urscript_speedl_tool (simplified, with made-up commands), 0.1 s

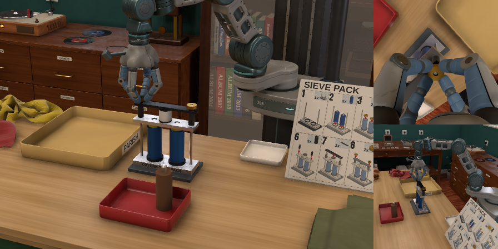R -130 550 1503, 0 100 0, 34 0 94, 21, tips 0 -20 156, 20 0 156, 0 20 156, -20 0 156. Base. Camera 777, 0 39 92, 100 -1 0

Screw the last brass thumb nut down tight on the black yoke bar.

speedl(in_tool([0.000, 0.000, 0.000, 0.00, 0.00, 0.03]), a=5)
rq_move(245)
set_thumb([0.000, -0.044, 0.024])
set_index([0.063, 0.000, 0.054])
set_middle([0.000, 0.054, 0.044])
set_ring([-0.055, 0.000, 0.045])
set_base([0.000, 0.000, 0.00])
